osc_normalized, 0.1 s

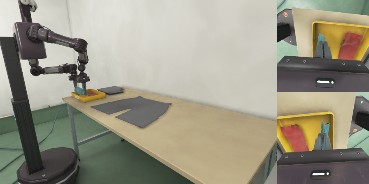R 406 -106 121, 0 0 -100, -100 -1 0, 4. L 403 132 119, -1 4 -100, 100 1 -1, 3. Base. Camera -177 -1662 455, 61 76 -24, 77 -64 -5

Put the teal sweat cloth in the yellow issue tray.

[-0.006, 0.012, -0.028, 0.000, 0.000, 0.000, 0.97, -0.002, 0.010, -0.023, 0.000, 0.000, 0.000, 0.98, 0.000, 0.000, 0.000]
